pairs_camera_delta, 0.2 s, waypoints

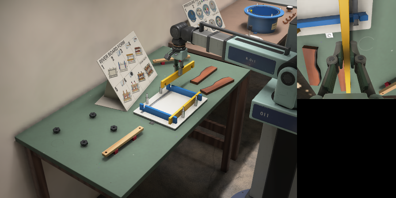R 155 -140 1856, 2 84 54, -77 -33 55, 11. Base. Camera 994, -1 -84 -54

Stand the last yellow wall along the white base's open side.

position x=-81 y=+44 z=-68 rotation rx=-0.5 ry=-1.4 rz=-0.5 grip=-11 | base forward=+0 left=+1 turn_left=+0.0
